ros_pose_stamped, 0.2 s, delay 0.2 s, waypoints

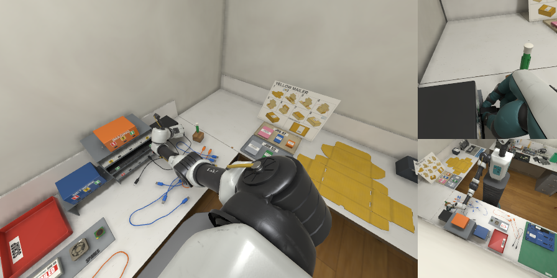R 627 -425 102, 60 -26 -76, -39 -92 0, 0, tips 10 44 122, 15 63 126, 6 45 63, -11 43 56, -22 41 51. Base. Head -50 48. Camera 41 -64 748, 43 -51 -75, -77 -64 0
pose: {position: {x: 0.6273, y: -0.4248, z: 0.1023}, orientation: {x: 0.919, y: -0.186, z: 0.339, w: 0.071}}
gripper: {position: 0.0000}
thumb: {thumb_x: 0.0099, thumb_y: 0.0445, thumb_z: 0.1216}
index: {index_x: 0.0154, index_y: 0.0632, index_z: 0.1262}
middle: {middle_x: 0.0063, middle_y: 0.0448, middle_z: 0.0631}
ring: {ring_x: -0.0106, ring_y: 0.0433, ring_z: 0.0561}
little: {little_x: -0.0221, little_y: 0.0415, little_z: 0.0511}
base: {forward: 0.0000, left: 0.0000, turn_left: 0.000}
head: {pan: -0.871, tilt: 0.838}

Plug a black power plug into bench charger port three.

pose: {position: {x: 0.6256, y: -0.4289, z: 0.1043}, orientation: {x: 0.949, y: -0.070, z: 0.308, w: 0.026}}
gripper: {position: 0.0003}
thumb: {thumb_x: 0.0236, thumb_y: 0.0638, thumb_z: 0.1130}
index: {index_x: 0.0234, index_y: 0.0252, index_z: 0.1091}
middle: {middle_x: 0.0062, middle_y: 0.0447, middle_z: 0.0631}
ring: {ring_x: -0.0098, ring_y: 0.0427, ring_z: 0.0566}
little: {little_x: -0.0212, little_y: 0.0411, little_z: 0.0524}
base: {forward: 0.0000, left: -0.0005, turn_left: 0.000}
head: {pan: -0.868, tilt: 0.839}
